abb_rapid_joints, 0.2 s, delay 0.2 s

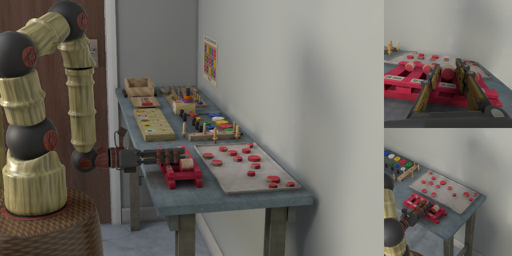R joints -36 -13 75 116 -127 89 -13, 476 50 64, 96 -29 0, -29 -94 21, 41. Torso joints 81. Base. Camera -275 -1408 600, 47 84 -27, 88 -48 1
MoveAbsJ [-35.9,-12.8,74.9,116.1,-127.0,88.9,-13.1], vmax, fine, tool0;
g_MoveTo 41.1;
Set_torso [80.9];
Set_base [0.0,0.0,0.0];

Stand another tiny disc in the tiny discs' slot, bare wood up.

MoveAbsJ [-35.1,-15.6,71.8,119.1,-127.5,85.9,-13.5], vmax, fine, tool0;
Set_base [-0.1,0.0,0.0];
